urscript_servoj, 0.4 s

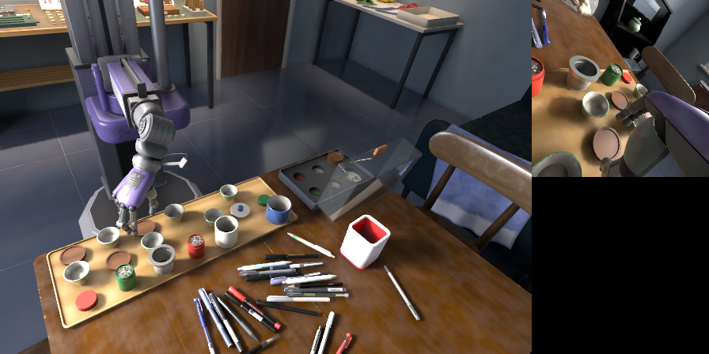R joints 5 98 21 -30 -75 55, 618 -125 43, 0 0 -100, 54 -84 0, 60, tips 15 10 122, 24 85 123, 6 85 123, -9 31 79, -18 32 70. Torso joints 429. Base. Camera 1216 -217 682, -61 47 -64, 54 84 10
servoj([0.0800, 1.7024, 0.021, -0.5201, -1.3133, 0.9538])
rq_move(90)
set_thumb([0.015, 0.010, 0.122])
set_index([0.024, 0.085, 0.123])
set_middle([0.006, 0.085, 0.123])
set_ring([-0.009, 0.031, 0.079])
set_little([-0.018, 0.032, 0.070])
set_torso([0.429])
set_base([0.000, 0.000, 0.0000])

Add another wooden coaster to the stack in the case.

servoj([0.0771, 1.6623, 0.018, -0.5274, -1.2801, 0.9775])
rq_move(92)
set_thumb([0.015, 0.011, 0.122])
set_middle([0.006, 0.084, 0.123])
set_ring([-0.009, 0.031, 0.078])
set_little([-0.018, 0.032, 0.071])
set_base([0.000, 0.000, -0.0004])
